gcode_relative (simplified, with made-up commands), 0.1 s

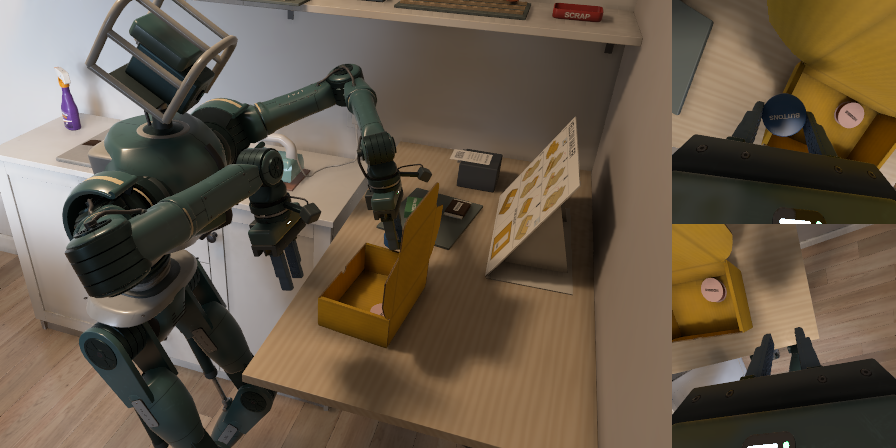R 366 -169 1097, 26 -2 -96, -8 -100 0, 30. L 486 145 1026, 25 2 -97, 8 -100 0, 54. Base. Camera 692 -993 1726, -25 83 -51, 95 30 3

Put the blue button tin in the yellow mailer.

T2 G91 G1 X0.6 Y-14.7 Z-0.2 A-0.1 B-0.1 C-3.4 S50.5
